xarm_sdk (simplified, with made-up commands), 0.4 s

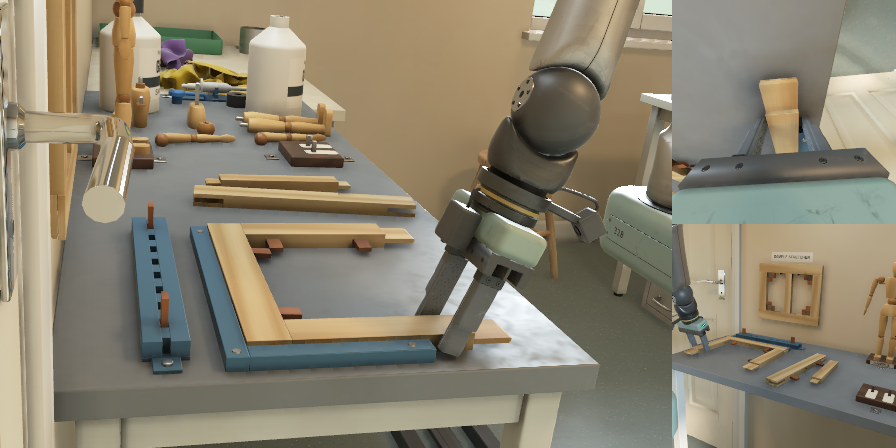R 496 221 796, 36 0 -93, 0 100 0, 52. Camera 799 856 1121, -27 -91 -32, -96 26 9
arm.set_servo_cartesian([495.6, 221.3, 796.4, 179.8, 20.9, -179.9])
arm.set_gripper_position(398)

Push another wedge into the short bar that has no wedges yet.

arm.set_servo_cartesian([498.3, 220.6, 819.0, 180.0, 21.2, -179.9])
